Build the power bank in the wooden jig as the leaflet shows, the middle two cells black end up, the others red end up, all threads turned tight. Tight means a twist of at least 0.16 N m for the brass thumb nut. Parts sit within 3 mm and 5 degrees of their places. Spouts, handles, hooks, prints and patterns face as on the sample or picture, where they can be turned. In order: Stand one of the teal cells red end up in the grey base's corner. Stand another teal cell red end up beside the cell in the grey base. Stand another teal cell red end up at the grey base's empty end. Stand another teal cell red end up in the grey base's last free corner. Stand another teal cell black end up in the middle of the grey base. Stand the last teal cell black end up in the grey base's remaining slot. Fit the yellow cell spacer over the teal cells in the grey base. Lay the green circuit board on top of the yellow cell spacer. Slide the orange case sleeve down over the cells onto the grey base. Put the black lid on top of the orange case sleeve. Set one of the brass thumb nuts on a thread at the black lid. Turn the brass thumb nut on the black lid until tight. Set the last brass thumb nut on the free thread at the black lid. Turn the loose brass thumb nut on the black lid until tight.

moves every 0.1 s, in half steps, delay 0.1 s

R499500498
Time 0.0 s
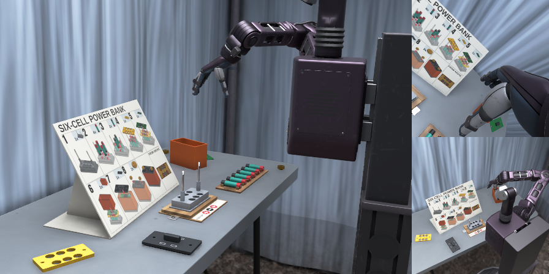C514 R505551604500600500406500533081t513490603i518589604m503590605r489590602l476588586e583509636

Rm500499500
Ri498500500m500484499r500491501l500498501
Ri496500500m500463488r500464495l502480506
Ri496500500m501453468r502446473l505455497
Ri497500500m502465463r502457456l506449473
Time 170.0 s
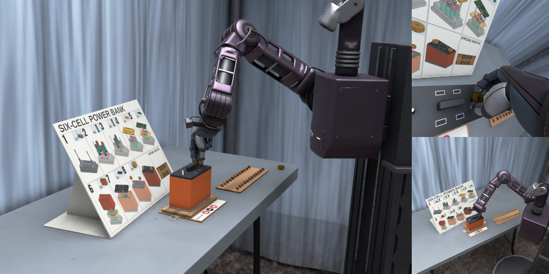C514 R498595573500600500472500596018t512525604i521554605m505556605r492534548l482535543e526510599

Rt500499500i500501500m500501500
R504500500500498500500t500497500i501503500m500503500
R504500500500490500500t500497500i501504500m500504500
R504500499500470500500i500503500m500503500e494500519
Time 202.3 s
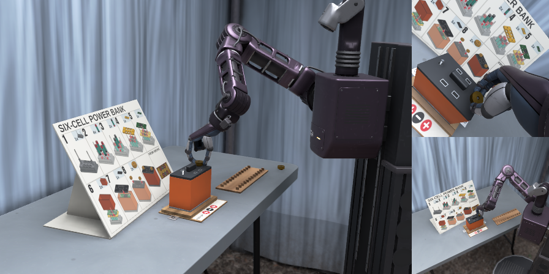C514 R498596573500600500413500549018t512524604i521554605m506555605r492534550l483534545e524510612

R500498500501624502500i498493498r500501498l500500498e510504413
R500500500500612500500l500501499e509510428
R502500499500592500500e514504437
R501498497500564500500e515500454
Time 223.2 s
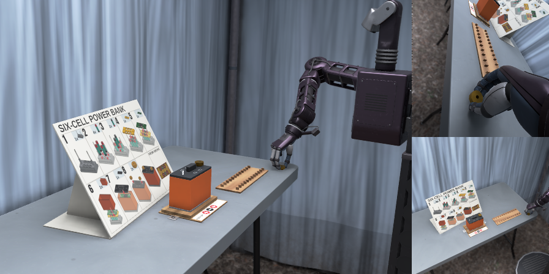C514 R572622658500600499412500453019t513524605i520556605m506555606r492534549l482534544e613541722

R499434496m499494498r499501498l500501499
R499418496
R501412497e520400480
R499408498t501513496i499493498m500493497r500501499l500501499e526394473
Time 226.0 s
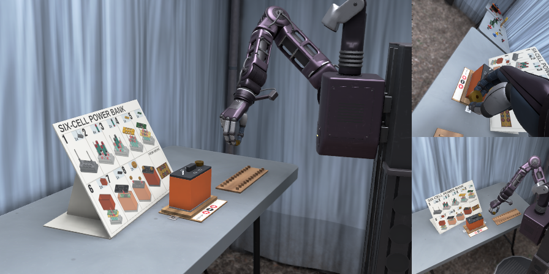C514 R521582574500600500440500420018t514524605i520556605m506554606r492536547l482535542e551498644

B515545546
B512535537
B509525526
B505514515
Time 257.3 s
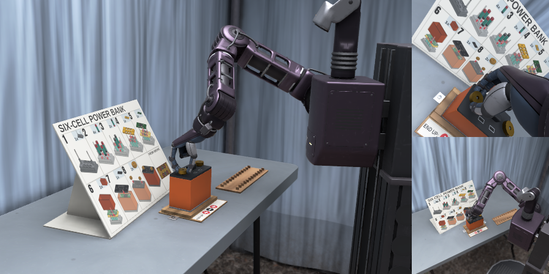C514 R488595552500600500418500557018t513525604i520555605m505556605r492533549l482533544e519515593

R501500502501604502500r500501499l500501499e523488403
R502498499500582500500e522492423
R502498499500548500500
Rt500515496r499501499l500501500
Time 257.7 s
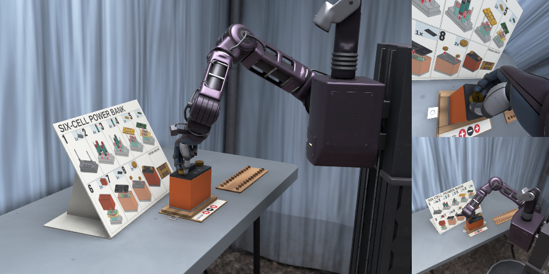C514 R488595552500600500468500595018t513524604i520555605m505555605r492534548l482534543e522513578

Rt500512496i499496499m500494498
Rt499510497i499497499m500495498
Rt500512496m500494498r500501500
Rt500506499i500498500m500497499
R503500501500498500500t501500500i500499500m500499500r500499500
R503500501500496500500t500498500i500502500m500502500r500499500
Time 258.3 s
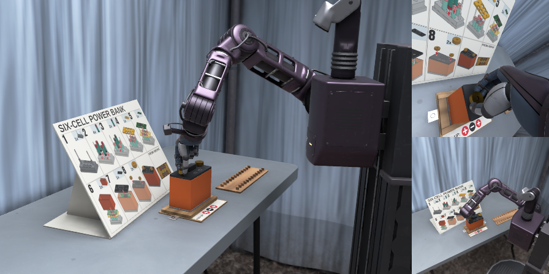C514 R488595552500600500472500596019t512524604i520555605m505556605r491536547l482535543e522513578

R503500501500494500500t500496500i500504500m500504500
R503500501500482500500e497498514
R503500501500460500500i500501500e490500536
R503500501500432500500t500498500r500500502l500499502e482506565
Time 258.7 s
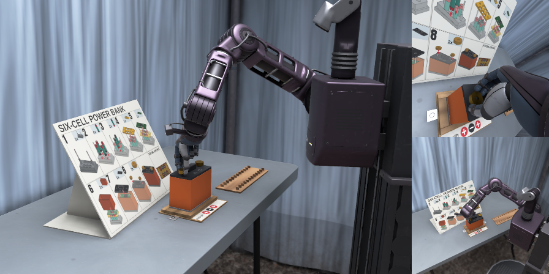C514 R488595552500600500464500593027t513520605i520559605m505559606r491535547l482535543e522513580

R502500499500404500500t500499500i500501500r500499503e478512590
R502498499500390500500l501498504e494492586
R502498499500382500500r500499505l500499503
R504498499500380500500r500500504l500500503e500504607
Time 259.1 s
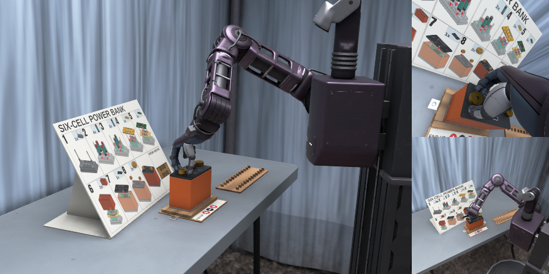C514 R488595553500600500416500555028t512519605i520559605m505560606r492534550l482534546e520512596

R504500499499380498500r500500503l500500502e491542634
R500500500497380499500r500500502
R499500503498380501500l500500501
R500498500499390503500l500500501
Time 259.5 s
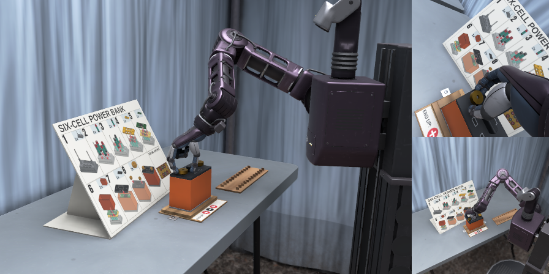C514 R488595552501600500401501489028t512519605i520560605m505560606r492534554l482533548e519518614

R502500499498410501500r500500501e519498549
R499498498498436501500t500505500i500496500m500494500l501499501
R499498498500466500500
R499498498500486500500t499505500i500496500m500499499
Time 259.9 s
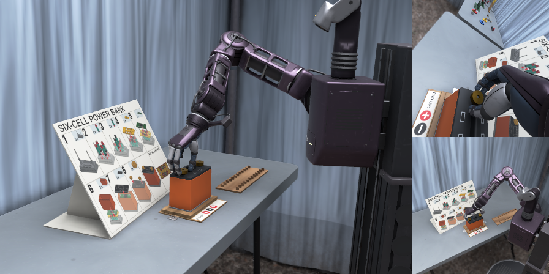C514 R488595553500600500428500431025t514521605i520558605m505558606r492533555l482533550e522518625

R502500499500494500500t499504500i500501500m500501499
Rt500502500
R502500499500500500500t500504498i499497499m500495499
R501500497502516499500t501509497i499492499m500491498r500500498l500500498
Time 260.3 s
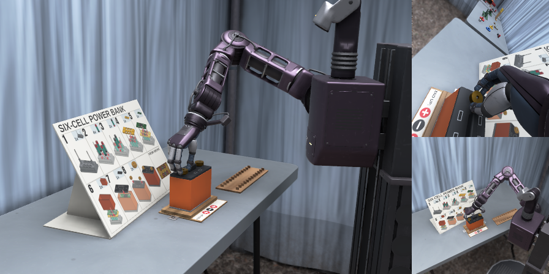C514 R488595553500600500431500428022t513524605i520559605m505559605r492533556l482533550e522518626

R501500497502542499500t501513496i499490498m500489497
R503500497502572499500t501510497i499492498m500493498r500500497l501500498
R503500497500598500500t501512497m500493498l501500498e480502448
R501500497500616500500t502513496r500500498
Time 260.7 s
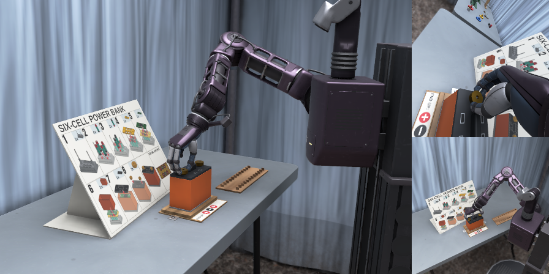C514 R488595553501600500412501453018t512525604i520556605m506555605r492533553l483533548e520519621

R500500496501622502500r500500498l500500498e479490401
R501500497503624501500r500500498l500500498e494468376
R501500497503624501500e508456364
R499498498503624501500r500500498l500501498
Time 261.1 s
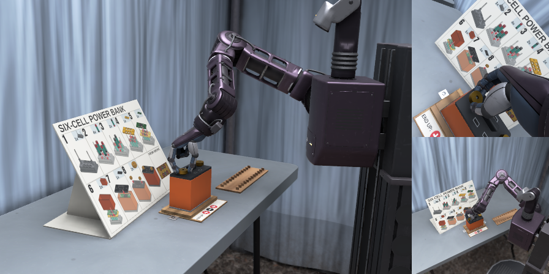C514 R488595553501600500404501529018t512525604i520556605m506555605r492533551l482533545e518515600

R499498498501624502500e510496391
R499500498500612500500e516496402
R499498498500594500500r500501499l500501499e523490410
R499498498500564500500t501507498i499497499m500497499e519494437
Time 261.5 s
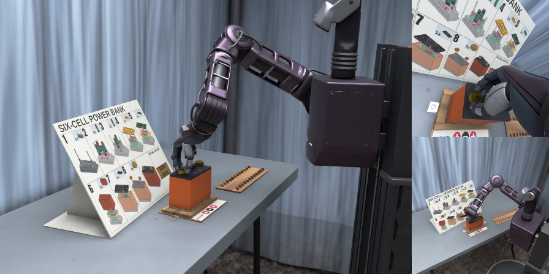C514 R488595552500600500445500584018t512524604i520556605m506554605r492533549l482534544e520514585

Rt501500500i501500500m500499500r500500501l500500501
R500498500500506500500t500498500i500502500m500502500r500499501l500499501
R502500499500496500500t501496500i500504500m500504500
R502500499500482500500e494500517
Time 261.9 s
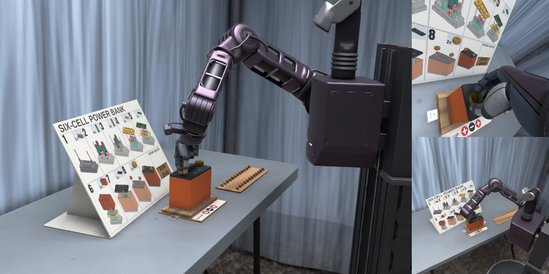C514 R488595552500600500471500596021t512523604i521557605m506555606r492533549l482534544e523513578

R502500499500458500500i500501500e488502537
R503500501500430500500m500502500r500500502l500500501e480506565
R503500501500404500500t500499500e478512590
R503498501500390500500i500501500r500501504l501499504e494492586
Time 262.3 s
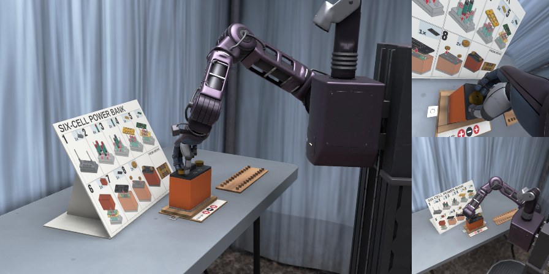C514 R488595552500600500442500582027t513520604i520559605m506559606r492533551l482533545e519514588

R502498499500382500500
R504498499500380500500r500501503e499506605
R504500499498380501500l500500501e490544637
R501500502498380501500l500500501
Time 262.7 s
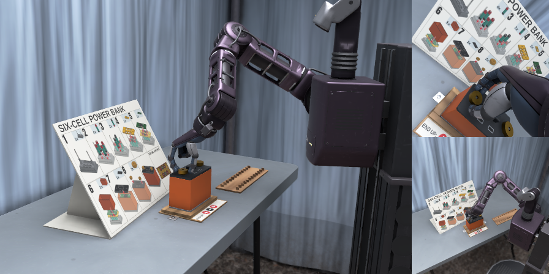C514 R488595552501600501402501518028t512519604i520560605m506560606r492534554l483532548e519515608

R499500503498382501500
R500500500500392500500r500500501l500500501
R499500498500410500500e518498547
R499498498498436501500t500504500i500496500m500494499
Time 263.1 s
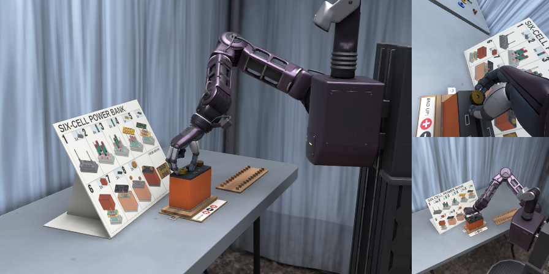C514 R488595553500600501416501446028t512519604i520560605m506560606r492534555l482532550e521519624

R499498498498466501500
R501498497500486500500i500496500m500495500
R502500499500494500500t499503500i500496500m500501500
Rt500498500i500498500
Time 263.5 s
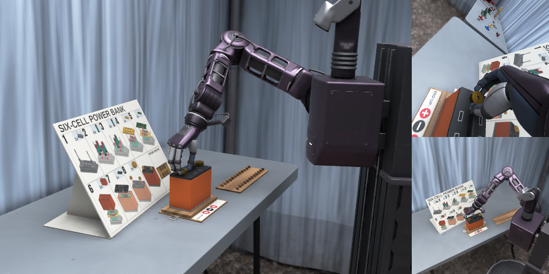C514 R488595553500600500430500429021t513523604i520557605m506557606r492534556l482532550e522518625

R502500499500502500500t500504499m499496498r500500499
R501500497502518499500t501509498i499496499m499493498r500500497l500501498
R501500497502540499500t500507499i499497499m500495499l501500498
R501500497500570500500t500507498i499496499m500495499l501500498e487506473
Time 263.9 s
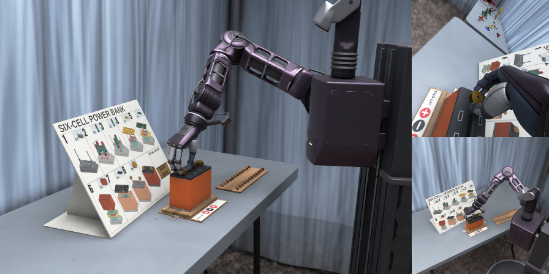C514 R488595553500600500428500430020t513524604i520556605m505556605r492534555l482533549e522518625

R501500497500598500500t500507498r500500498l501500498
R501500497500616500500r500500498l500500498e478496419
R501500497500622500500t500509498i499495499m500494498r500500498l500500498
R501500497503622501500t500510497m500493498r499500498l500500498e494468378
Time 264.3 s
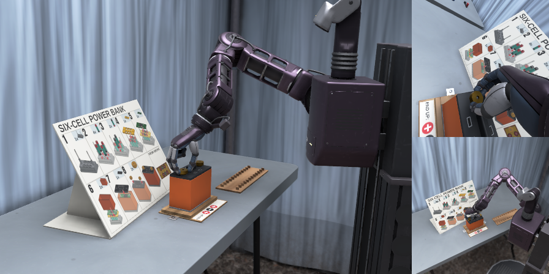C514 R488595552501600500401501490019t513524604i520556605m505556605r492534551l483533546e518519612

R500500500503624501500t501512496i499494498m500493497r499500498e508460364
R500500500503624501500r500500498l500501498
R500500500501622502500r500501498e508496396
R500500500500610500500m499494498e517492404
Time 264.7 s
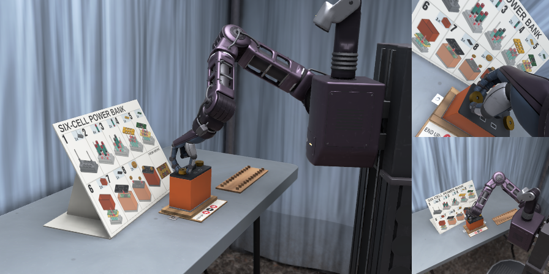C514 R488595552500600500424500565018t513524604i520555605m506556605r492534549l482533544e519515590

R500498500500594500500e523488410
R502498499500564500500e518496440
R502498499500532500500
Rt500510497i499497499m500495498r500501499l500501499
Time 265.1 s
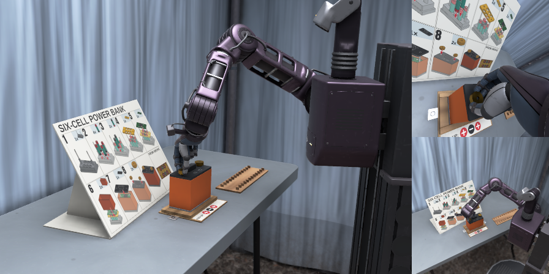C514 R488595552500600500470500596018t513524604i520555605m505555605r492534548l482534544e522513577

Rt500508498i499498500m500496499
hold
Rt500506499i500498500m500497499
R503500501500498500500t500502500i500499500m500499500
R503500501500496500500t500499500i500501500m500501500
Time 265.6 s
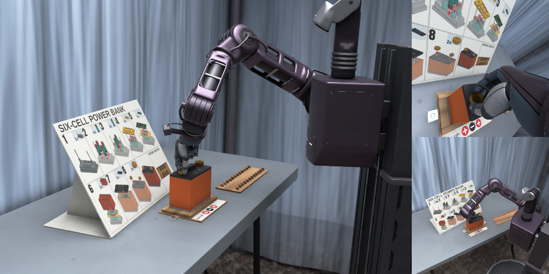C514 R488595552500600500472500596019t513523604i520555605m505556605r492535547l482535543e522513577

R503500501500496500500t500498500i500503500m500503500
R504500500500492500500
R504500500500472500500e493500526
R503500501500446500500i500500499e485504551
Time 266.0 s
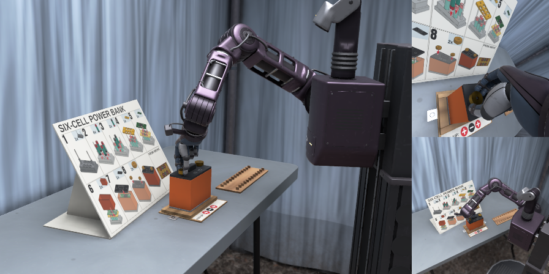C514 R488595552500600500468500595024t513521604i520558605m505558605r492535547l482535543e523513578

R501500502500416500500t500499500r500499501l500499501e476512582
R500498500498396501500i500501500m500501500r500499503
R502498499498384501500l500499504
R504498499500380500500t500499500
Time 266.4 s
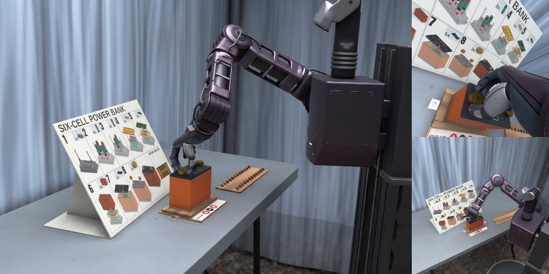C514 R488595553501600500416501554026t513520604i520558605m505559605r492534550l482534544e519513594

R504500499500380500500t500499500i500501500r500500505e495528622
R502500499500380500500e494548635
R499500503498382501500l500500501
R499498503498384501500r500500502l500500501e518518594
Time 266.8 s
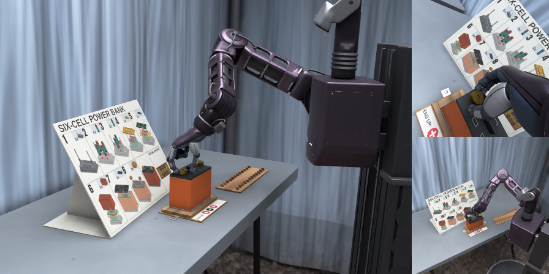C514 R488595553501600500402501479027t513520604i520559605m505560605r492534554l482533547e519518617

R502500499498400501500t500499500l500500501
R499498498498420501500t500504500i500497500m500495500l501499503
R499498496498452501500
R499498498500476500500i500502501m500501500
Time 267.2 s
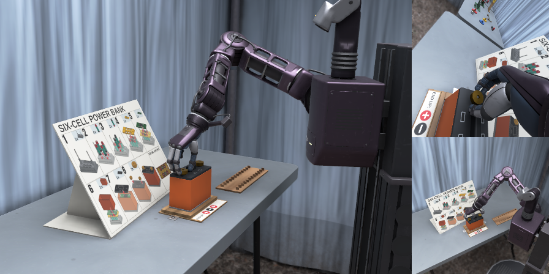C514 R488595553500600500428500431023t514522604i520558605m505557606r492534555l482533550e522519625

R501500497500492500500t499503500
Ri500503500
Rt500503501
R501500497500506500500t500503499i500496499m500497499
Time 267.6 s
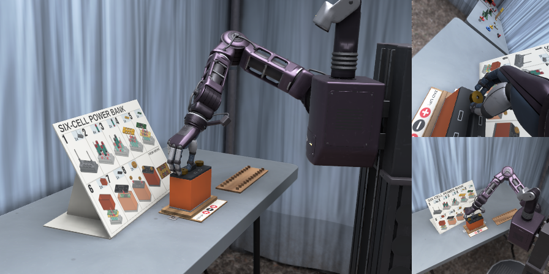C514 R488595553500600500430500428024t513524604i520561605m505560605r492534555l482532550e522518625

R501500497502528499500t501508497i499493499m500494498r500500498l500500498
R501500497502554499500t501513495i499491498m500492497e491504482
R501500497500586500500t501512496i499493499m500494498r500500497l501500498
R500498496501608502500m500495499l501500498e479496433
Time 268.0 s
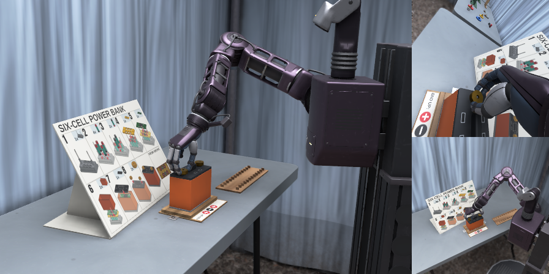C514 R488596553501600500416501446018t512526603i520557605m505556604r492534554l482532548e521519624

R500498496501620502500r500500498
R500498496500622500500t502512497i499493499m500495499r500500498l500500498e486480390
R501500497500624500500i499493498r500500498l500500498e502460371
R499498498503624501500
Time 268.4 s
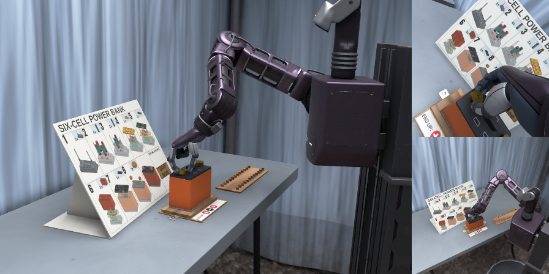C514 R488595552501600499404501529018t512526604i520557605m505555604r492534551l483533546e518516604

R499498498503626501500t503513496r500500498l500500498e508488386
R499500498502620499500e515494394
R500498500500606500500e522488402
R500498500500582500500t502511497i499496499m500497499r500500499l500501499e522490423
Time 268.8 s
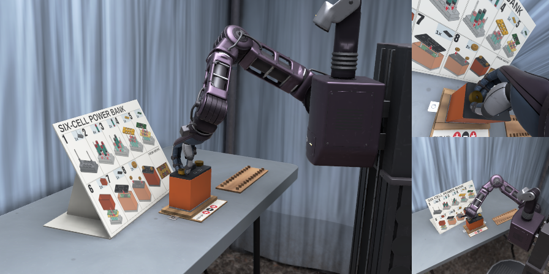C514 R488595552500600500452500588018t512525604i520556605m505555604r492534549l482533544e521514583

R500498500500546500500t501504499i500498500m500499500r500501500l500501500
R500498500500516500500t500499500i500501500m500501500r500500501l500500501
R501500502500498500500t500497500i500503500m500503500r500500501
R501500502500490500500t500497500
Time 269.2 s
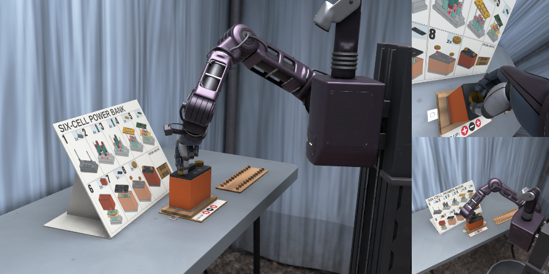C514 R488595552500600500470500596022t512523604i520558605m505556605r492534550l482533545e522513578

R503500501500470500500e493500526
R502500499500446500500i500499500e487502550
R503500501500418500500t500498500i500499500r500500501l500500501e477512581
R502498499500396500500m500501500r500500503l500500502
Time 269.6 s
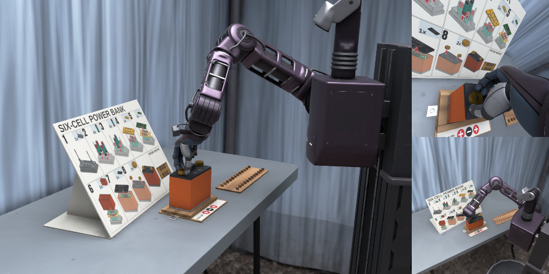C514 R488595552501600500442500582025t512521604i520559605m505558605r492534550l482533545e520514586

R502498499498384501500i500501500l500500503
R502498499498380501500t501499500r499500503l500500503
R504500499498380501500r499500503e493528622
R502500499500382500500e494548635
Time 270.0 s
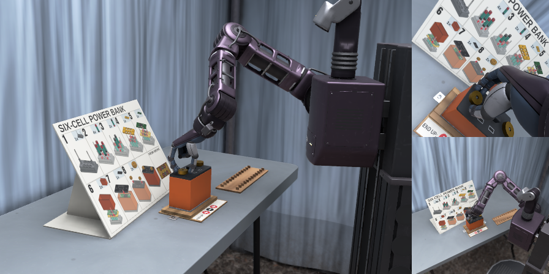C514 R488595552501600500402501518027t512519604i520560605m505559605r492534554l482533548e519514604

R501500502500382500500m500501500l500500502
R499500503500384500500r500500501e518518592
R500500500498400501500
R499498498498420501500t500504500m500496500
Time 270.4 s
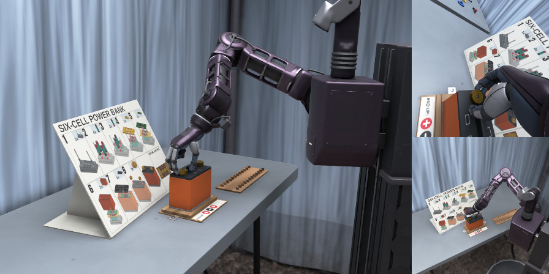C514 R488596553500600501416501446028t513519604i520560605m505560605r491534555l482533550e521519623

R499498498498452501500i500501500e511490513
R501498497500476500500t500504500i500501500m500496500
R501500497500492500500t499503500m500501500
R501500497500496500500t499503500
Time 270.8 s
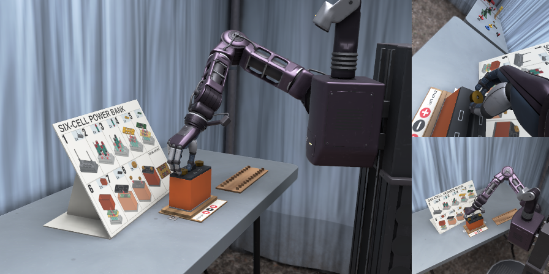C514 R488595553500600500430500428023t513523604i520561605m505558605r491534555l482533550e522518625

R501500497500500500500t499499500m500499500
R501500497500506500500t500504499i500497500m500496499r500500499l501500499
R501500497500528500500t500509497i499495499m500494498r500500497l501500498
R501500497500554500500t500505499i500498500m500496499
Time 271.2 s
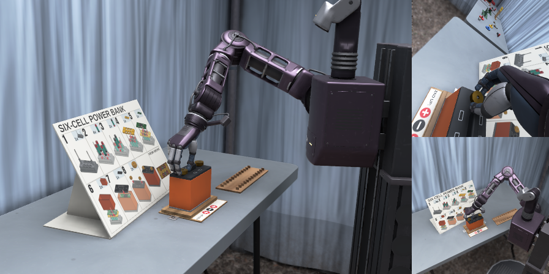C514 R488595553500600500426500432020t513525604i520558605m505557605r491534554l482533549e522518625

R501500497500586500500t500505499i500499500m500496499l501500498e483506461
R501500497502608499500t500506499i500498500m500495499r500500498l501500498
R500500496500620500500t501508498m500494498r500500498e477494410
R500500496500624500500t501509497i499497499m500493498r500500498l500500498e484482391
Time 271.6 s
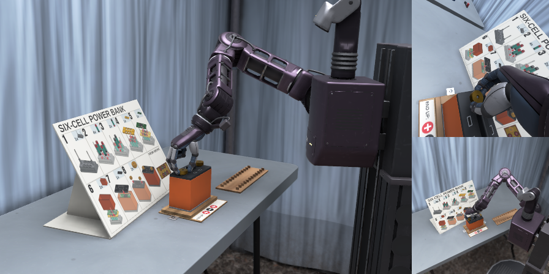C514 R488595553501600500402501480020t513525604i520558605m505557605r492534552l483533547e519519619

R499500498503624501500t501511497i499496499r500500498l500500498e501460369
R499498498503624501500t501512496m499493498r500500498e506472376
R500498500503624501500t501513496i500496499r500500498l500501498e507490390
R500500500500620500500m499492497r500501498e514496396
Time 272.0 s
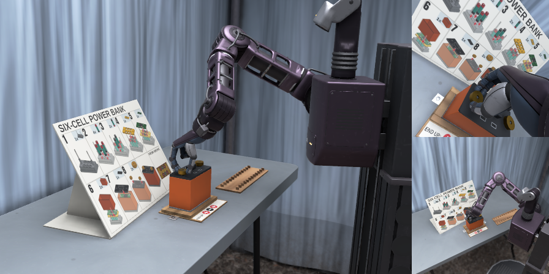C514 R488596552500600500424500565019t514525604i519557605m505556605r492533549l482533545e519515592

R500498500500602500500e521490404
R500498500501582502500e522490423
R500498500501548502500
R501498502500520500500
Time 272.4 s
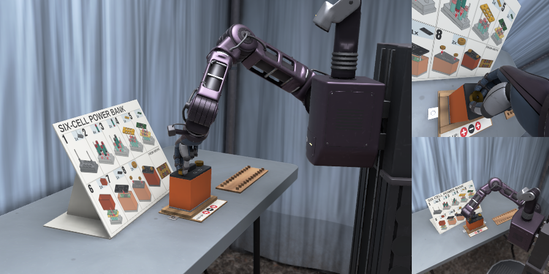C514 R488596552500600500470500596018t514525604i520557605m505556605r492534548l482534544e522514578

Rt499511497m500494498r500501499l500501499
Rt499509498i500499500m501495499
Rt499511497i500498500
Rt500506499i500499500m500497499
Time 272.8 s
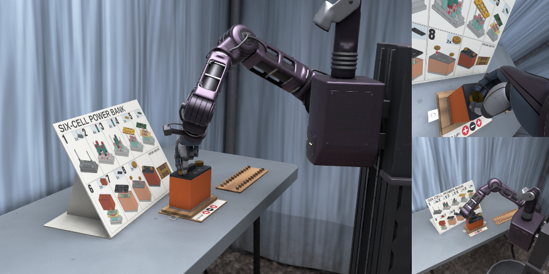C514 R488595552500600500472500596019t513525604i520557605m505556605r492535547l482535543e522514578

R501500502500496500500t500501500i500499500m499500500r500499501l500499501
Rt500498500i500502500m499502500
R503500501500494500500t500498500i500503500m500503500
R504500500500482500500e499498513
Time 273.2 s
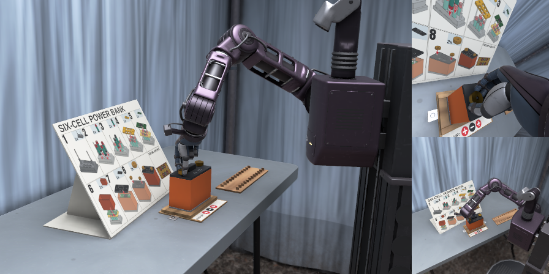C514 R488595552500600500470500595023t514522605i520558605m505558605r492534548l482534544e522513578

R504500500500460500500i500499500e491500533
R503500501500432500500e483506562
R502500499500404500500t500500499e478512590
R500500500500388500500t500499500e494492586
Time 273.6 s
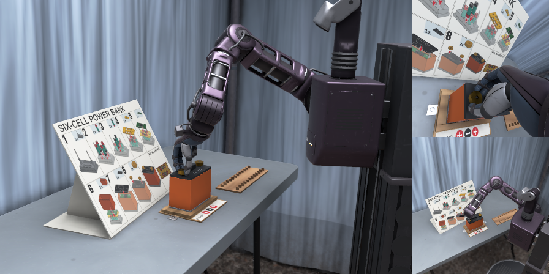C514 R488596553500600500442500582024t514521605i520557605m505559605r492534548l482534544e521514584

R502498499498382501500r500500501l500500501
R504498499500382500500t500499500e499504605
R504498499500380500500i500501500e491542634
R500500500500382500500r500500501l501500501
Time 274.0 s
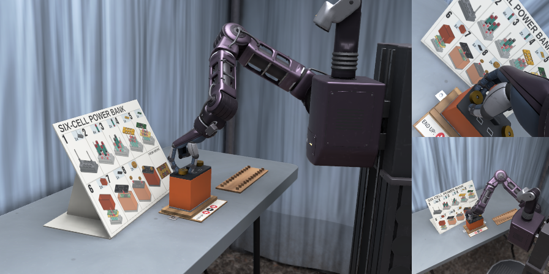C514 R488595552501600500402500518025t514520604i520558605m505559605r492534549l481534545e519513601

R499500503498380501500r500500501
R500498500498390501500
R502498499498408501500t499499500r500500502l500500501e519498549
R499498498498438501500t499504500i500496500m500495499r500500505l500499505
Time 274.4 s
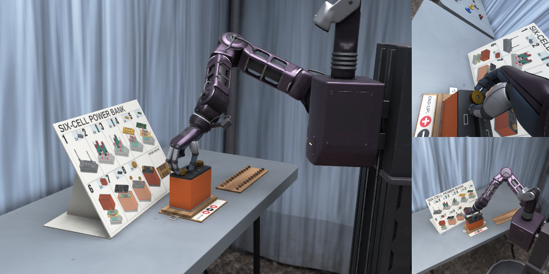C514 R488595553500600500416500446026t514520604i520559605m505559605r492534550l482534545e520520623

R499498496500466500500i500501500
R501500497500486500500m500497500
R502500499500494500500t499501500m500501500
Rt500503499i499497500m500498499
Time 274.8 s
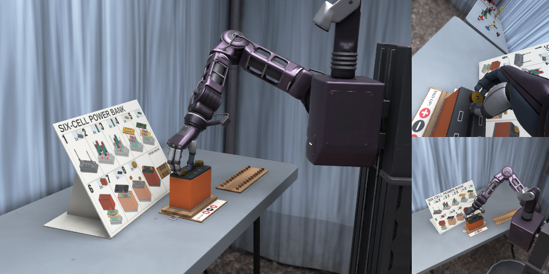C514 R488595553500600500430500428022t513523604i520560605m505557606r492534555l482533550e522518625

Rt500505499i499495500m500496499r500500498l500500498
R503500497502516499500m500496499l501500498
R503500497502540499500t500505499i500496499m500496499r500500497
R503500497500572500500t500506498i500496499m500495498l501500498
